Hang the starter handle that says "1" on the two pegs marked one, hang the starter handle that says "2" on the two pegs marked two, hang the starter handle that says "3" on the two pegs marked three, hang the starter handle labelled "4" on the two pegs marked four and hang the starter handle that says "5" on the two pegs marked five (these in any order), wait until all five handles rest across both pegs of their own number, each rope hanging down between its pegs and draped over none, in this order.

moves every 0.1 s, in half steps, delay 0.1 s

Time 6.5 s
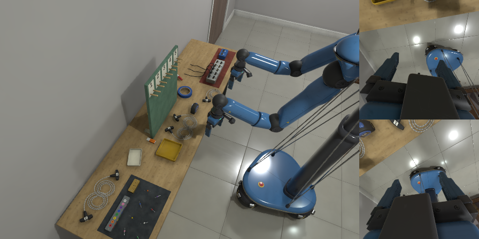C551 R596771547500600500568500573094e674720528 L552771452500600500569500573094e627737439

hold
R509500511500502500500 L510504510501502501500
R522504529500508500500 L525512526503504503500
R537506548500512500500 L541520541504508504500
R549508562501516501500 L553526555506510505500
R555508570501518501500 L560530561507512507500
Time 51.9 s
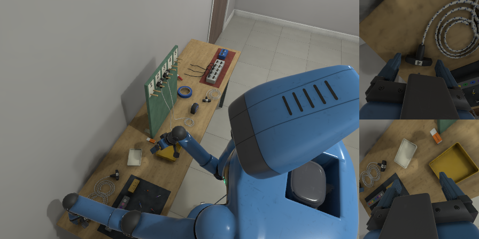C551 R475789432454587519572524565094e560788397 L384826347500600500590500543084e458749319

hold
L500498500
L500498500500500500460
L500500500500500500460
L500500500500500500460
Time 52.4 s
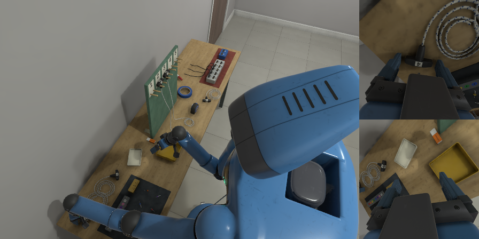C551 R475789432454587519572524565094e560788397 L384827346499600500590500543077e458749319

L500500500500500500460
L500500500500500500460
L500500500500500500490
L500500500500500500490
L500500500500500500490
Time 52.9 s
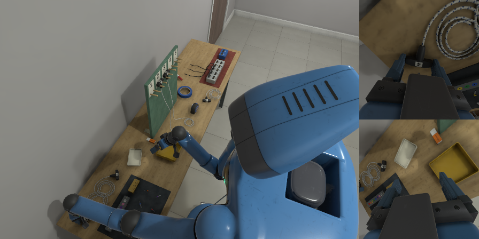C551 R475789432454587519572524565094e560788397 L384827346499600500590500543064e458749319

hold
hold
hold
hold
hold
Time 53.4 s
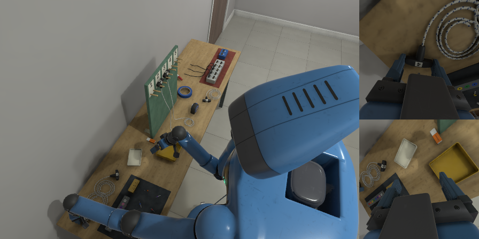C551 R475789432454587519572524565094e560788397 L384827346499600500590500543064e458749319

hold
hold
hold
hold
hold
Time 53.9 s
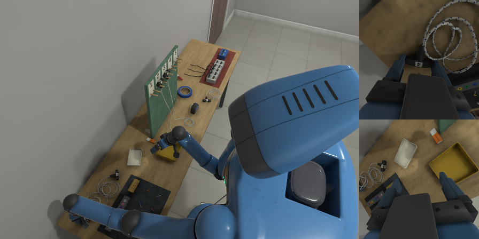C551 R475789432454587519572524565094e560788397 L384827346499600500590500543064e458749319

hold
hold
hold
hold
hold
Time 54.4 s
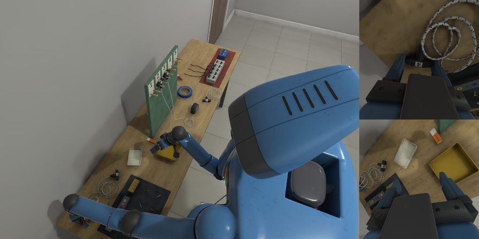C551 R475789432454587519572524565094e560788397 L384827346499600500590500543064e458749319

R481502494493514499495 L500484500
R466504487484528499490 L497464500
R458502486483534501500 L496450499
R460502487484534499500 L496440496
R461504486484532499500 L490426490
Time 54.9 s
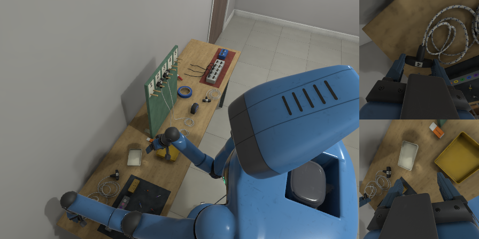C551 R467790429459589519585530542084e551786399 L383816346499600500590501543064e459751319

R461504486483532501500 L484416482
R461504486483532501500 L473420473
R460504487483534501500 L469432466
R458504486486534501500 L473444470
R460504485486532501500 L481456477
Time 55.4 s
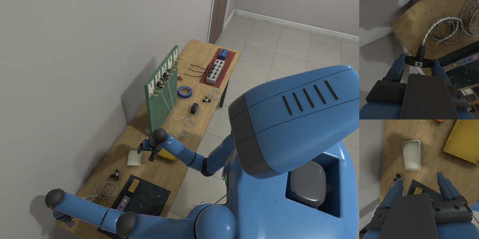C551 R457791426465592517593534511084e542784400 L377798340499600500590500543064e455746316

R460504485483532501500 L491474486
R461504486483534501500
R460502485486532501500
R458502483486532501500
R457502482484534499500
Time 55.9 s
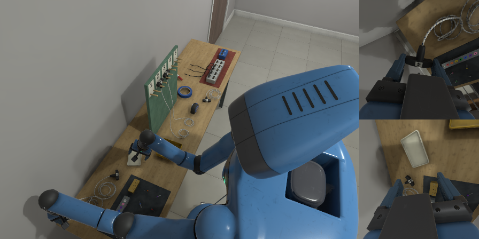C551 R444792421470595513591532473084e529778401 L376793337499600500590500543064e452743315

R455500480483534501500
R455500480483532501500
R458504483483532501500
R460506485485532502500
R463506484485532502500
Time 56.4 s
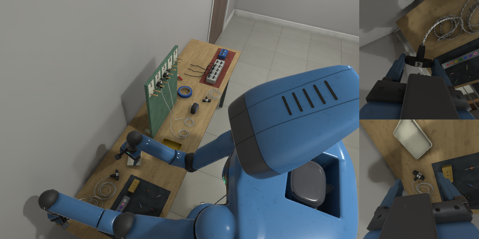C551 R433793416474596507578525443084e520773401 L376793337499600500590500543064e452743315

R464506486485534502500
R464508486486534501500
R467510486486532501500
R468512487485532502500
R473516488485534502500
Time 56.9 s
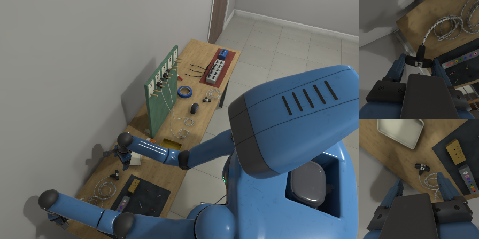C551 R422797412475597501553514416084e511767401 L376793337499600500590500543064e452743315

R473518488486534501500
R474522487486534501500
R475528488486532501500
R481540491489526500500
R487544493492520500500
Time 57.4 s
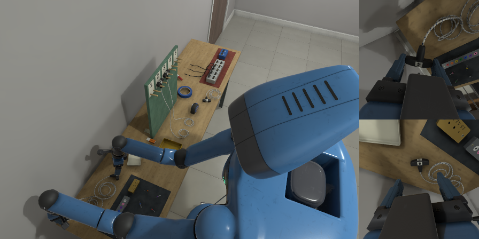C551 R415805408475597496524502403084e508764401 L376793337499600500590500543064e452743315

R496528496
R500508500499502501500
hold
hold
hold
hold
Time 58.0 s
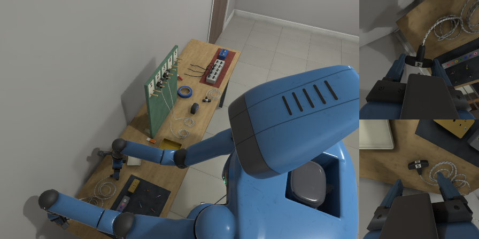C551 R414808408474597495520500402084e508764401 L376793337499600500590500543064e452743315

R499524499
R497550497
R499554499
R500544500
R500536500
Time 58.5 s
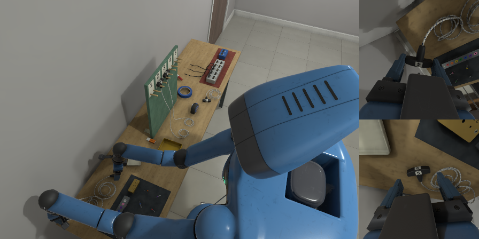C551 R414819408475597495520500402084e508764401 L376793337499600500590500543064e452743315

R500530500
R500524500
R500518500
R501510499
hold
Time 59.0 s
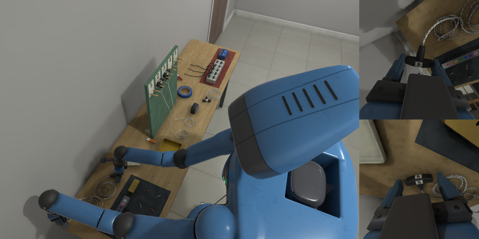C551 R414826408475597495520500402084e508764401 L376793337500600500590500543064e452743315

hold
R500498500500500500460
R500500500500500500460
R500500500500500500460
hold
R501498501500500500460
R501498501500500500460
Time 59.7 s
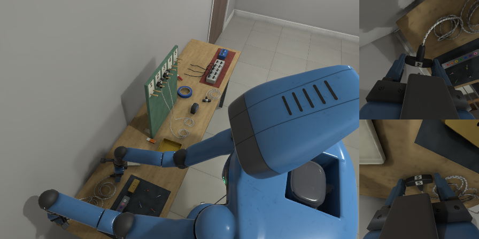C551 R414826408475597495520500402065e508764401 L376793337500600500590500543064e452743315

R500500500500500500490
R500500500500500500490
R500500500500500500490
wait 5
R500480500 L497480497494506503500
R500460500501498499500 L495462493486514506500
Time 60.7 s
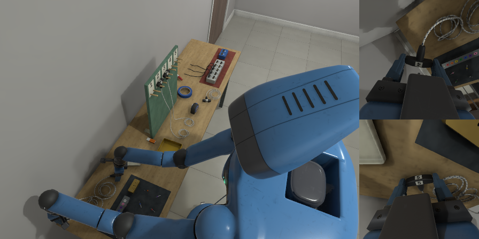C551 R414824408475597495520500402064e508764401 L375792337499600499591502541064e452743316

R499442501504494498500 L497448492479520508500
R499430504508490500500 L494440492476524511500
R502424507517484499500 L493436490475524512500
R503426508521478498500 L494436489475524512500
R503432508523474496500 L495436490476524511500
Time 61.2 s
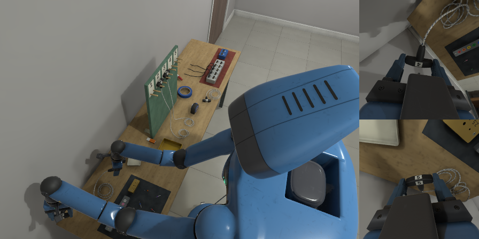C551 R414806409475597503532511406064e507763400 L373775334486597479597518518064e454742321

R503440511525474496500 L494434492475524509500
R505446510527474495500 L494432492474524511500
R505446510527474495500 L495432493475522512500
R506444511527476495500 L497430494475522512500
R507444510525476493500 L497430492474524511500
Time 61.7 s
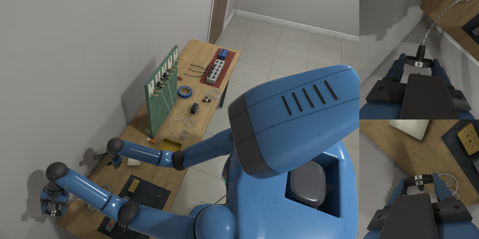C551 R415790412476595521555531423064e504761396 L372756332469587461595529490064e455742326

R509444508525476493500 L498430493474524511500
R509442508525476493500 L498428493474522511500
R509440508527476492500 L500426494474522511500
R507438507527476492500 L501426496475522512500
R509434505527476492500 L501426496475522512500
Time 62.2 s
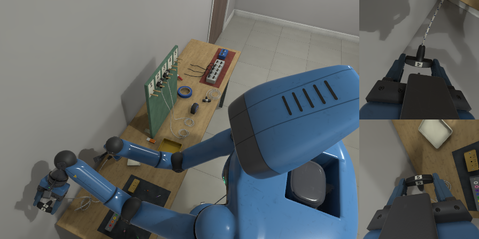C551 R417773415475589539574543448064e502759393 L372736331451572451586533461064e457742330

R512432505527476492500 L501426496474522511500
R512430505525478493500 L503424497474522511500
R509428505525476493500 L503424497474522511500
R509426503525476493500 L503424497474522511500
R509424503525476493500 L503424497472522512500
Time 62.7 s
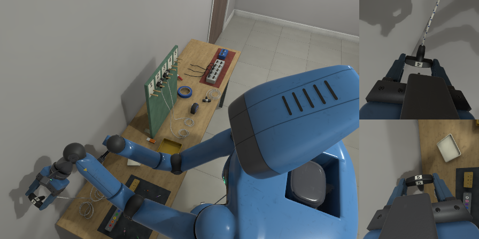C551 R420753416470579553585547478064e500757389 L372715330433553448572527436064e459742333

R510422504525476493500 L503424497472522512500
R509422503525476493500 L504424498474522511500
R509420503528476493500 L503422500474522511500
R510420504528476493500 L504422498474522511500
R511418502525476493500 L506424500474522511500
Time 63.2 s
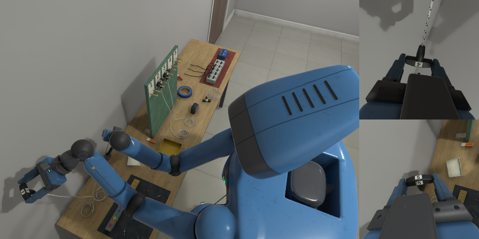C551 R422731417460566563589543511064e498753385 L373694329418532453553514417064e459741334

R511416500525476493500 L506426500474520511500
R513418498527476492500 L504430501476518511500
R514418499525476491500 L504440501479518511500
R515418498525476491500 L503466500
R514416497526476489500 L501488499496502502500
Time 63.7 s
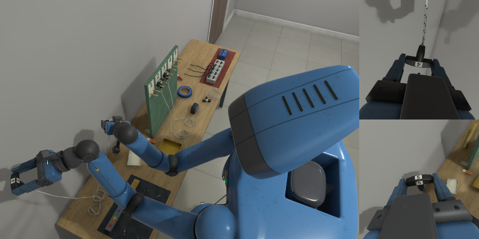C551 R426708417449554567586530542064e494747383 L374677330409516462539500408064e458739334

R514416497526478489500
R515416495525478491500
R515418495524476489500
R515420495524476489500
R514430497524480492500
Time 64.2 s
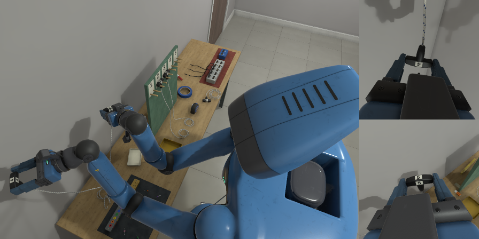C551 R430685415439544566576508565064e488736380 L374677330409516462539500408064e458739334

R513442498518484495500
R507466498511490497500
hold
hold
hold
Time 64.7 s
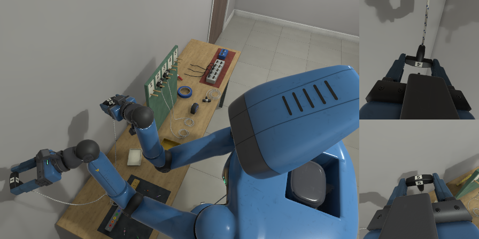C551 R432677415434539565570500571064e486733380 L374677330409516462539500408064e458739334

hold
hold
hold
B499498500
B497494500
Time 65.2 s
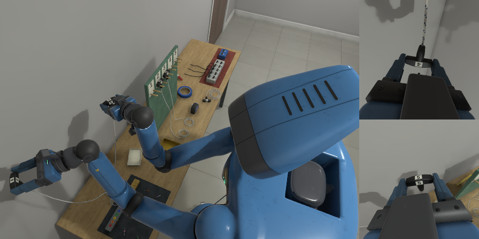C551 R432677415434539565570500571064e486733380 L374677330409516462539500408064e458739334

B494488500
B491483499
B488478499
B486473499
B484468499
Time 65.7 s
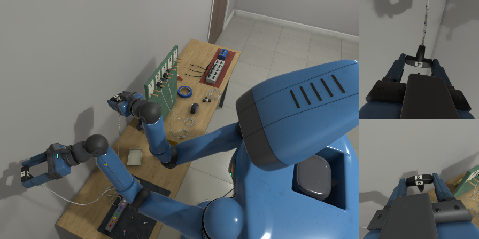C551 R441677423435539565570500571064e496733388 L383677338409516462538500408064e467739342

B482464499
B479461499
B478457499
B476454499
B475452499
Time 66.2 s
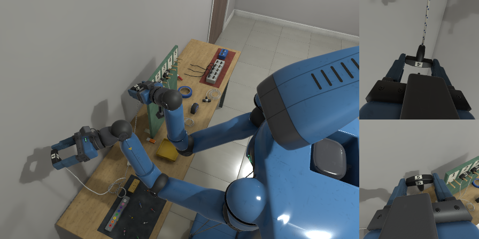C551 R461677440435539565571500571064e515733404 L403677355409516462538500408064e487739359

B474450498
B474449498
L501500501 B473448498
B473448498
B473449499
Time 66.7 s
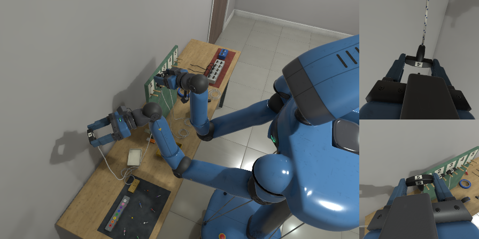C551 R484677460435539566571500570064e536733421 L425677375408516463537500407064e507739376

B474450499
B475452498
B476454498
R499500499 B478457499
B480460499
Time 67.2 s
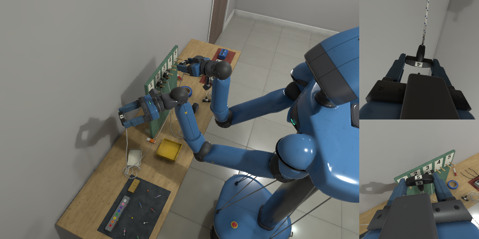C551 R510677482436539566571500570064e564733445 L451677397408516463537500407064e535739400

B481464499
B483468499
B486472499
B488477499
B490482500
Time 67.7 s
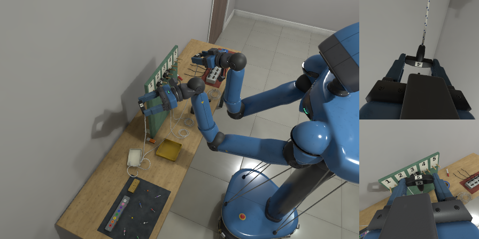C551 R526677494436539566572500570064e579733457 L466677410408516464537500407064e550739413

B494488500
B497493500
hold
hold
hold
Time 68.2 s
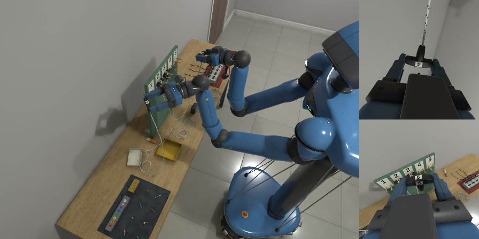C551 R529677497436539566572500570064e582733460 L469677413408516464537500407064e553739415

hold
hold
hold
hold
hold
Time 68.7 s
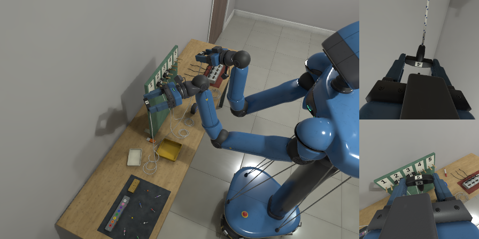C551 R529677497436539566572500570064e582733460 L469677413408516464537500407064e553739415

R496514516500496500500
R494528536500492500500
R492542553500488500500
R488552560500486500500
R486560566501486501500
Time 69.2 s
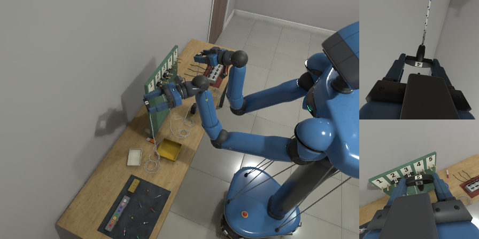C551 R526686507431539561566500575064e586741471 L469677413408516464536500407064e553739415

R486562568501484501500
R486562571500482500500
R484560573500482500500
R487558575500480500500
R491556574499480499500
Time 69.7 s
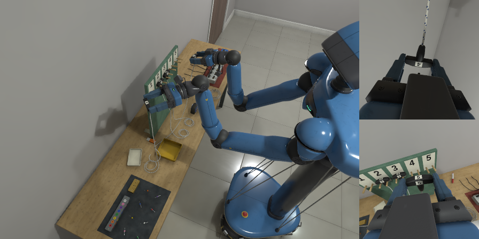C551 R522704527421539548552499585064e597755491 L469677413408516464537500407064e553739415

R493554570499482499500
R494554560499484501500
R493550543499488501500
R492542526
R495524512
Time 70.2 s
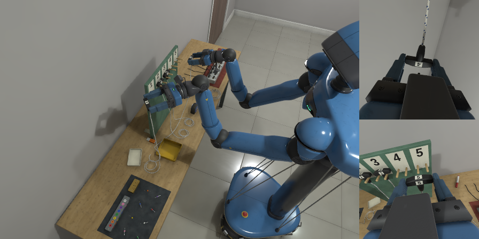C551 R519718542416539537541501591064e608762500 L469677413408516464537500407064e553739415

hold
hold
hold
hold
hold
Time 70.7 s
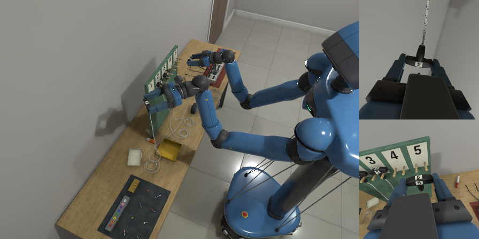C551 R519719542416539538541500591064e608762500 L469677413408516464537500407064e553739415

hold
hold
hold
hold
hold
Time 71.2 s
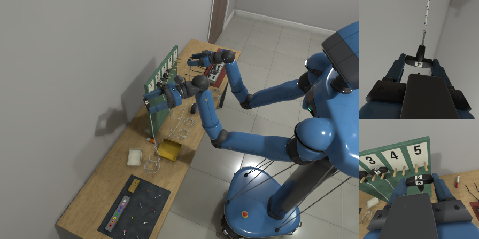C551 R519719542416539538541500591064e608762500 L469677413408516464537500407064e553739415

hold
hold
R477504516501498501500
R452510532501496501500
R443512535
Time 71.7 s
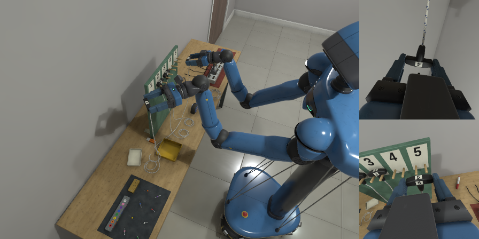C551 R513720545415539537540500592064e607760501 L469677413408516464537500407064e553739415

R446512532501498501500
R456508524
R467506518
R475506512
R481506509
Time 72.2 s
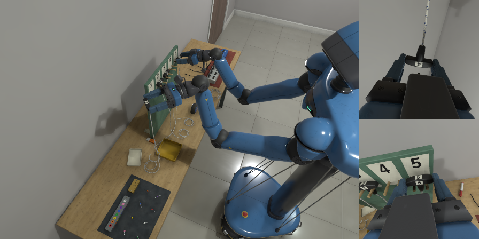C551 R502723552415538536539500592064e603756504 L469677413408516464537500407064e553739415

R487508505
R493510502500500500514
R499506501500500500504
hold
hold
